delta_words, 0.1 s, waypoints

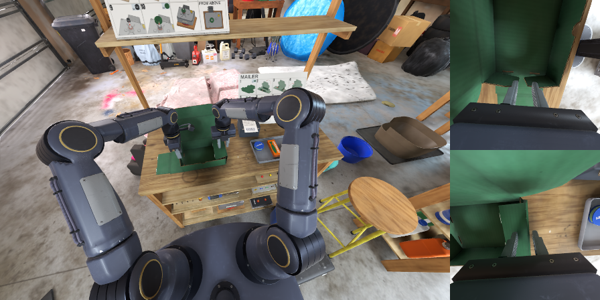R -9 596 504, 0 100 0, 98 0 19, 30. L -231 609 458, 2 100 -9, 20 -9 -98, 29. Base. Head -12 52. Camera 1561, 0 79 62, 100 0 0

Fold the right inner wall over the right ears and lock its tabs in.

R right 13 down 14 away 3 tipaway 0 L down 9 near 1 tipnear 1 open 1 B500500500 E501498
